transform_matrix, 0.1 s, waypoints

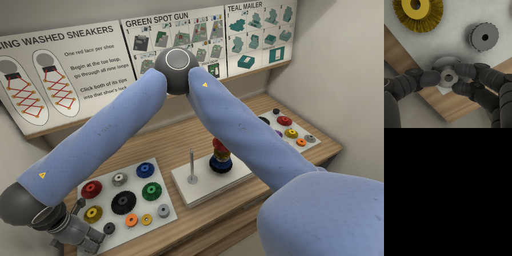R 531 318 832, 1 -1 -100, -75 -66 0, 17, tips 0 -22 159, 15 18 161, -15 17 160. Base. Camera 152 131 1542, 61 -41 -68, -57 -82 -2
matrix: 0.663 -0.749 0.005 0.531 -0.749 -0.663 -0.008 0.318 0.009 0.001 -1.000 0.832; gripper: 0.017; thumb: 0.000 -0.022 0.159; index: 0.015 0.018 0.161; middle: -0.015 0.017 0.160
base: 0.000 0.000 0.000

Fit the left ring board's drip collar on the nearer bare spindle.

matrix: 0.662 -0.749 0.005 0.528 -0.749 -0.662 -0.008 0.300 0.009 0.002 -1.000 0.869; gripper: 0.003; thumb: 0.000 -0.018 0.157; index: 0.015 0.014 0.159; middle: -0.015 0.013 0.159
